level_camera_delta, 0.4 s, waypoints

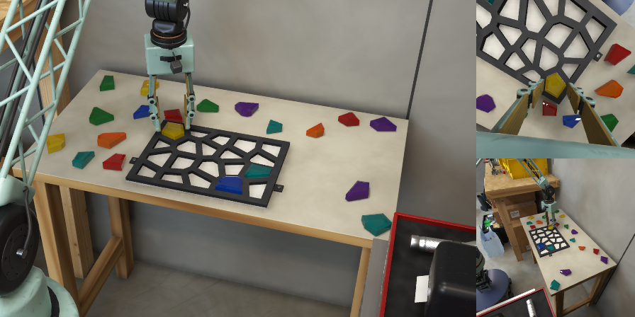R -153 1030 1539, 0 100 0, -99 0 -17, 65. Camera 1935, 1 60 80, 100 -2 0

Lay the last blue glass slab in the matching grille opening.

R474474534500519500500
